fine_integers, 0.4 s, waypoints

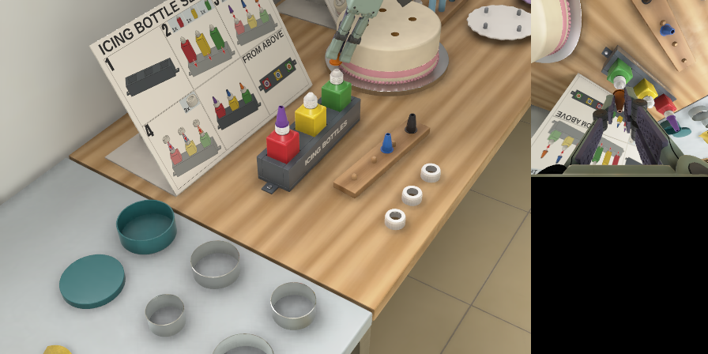R 730 101 175, 27 20 -94, -60 80 0, 15. Base. Camera 176 1087 869, 45 -60 -66, -82 -56 -5
73041,10071,17460,-8822,26676,1561,1485,0,0,0

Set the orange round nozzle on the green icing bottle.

72924,9978,16932,-8827,26647,1551,1205,-4,9,-1
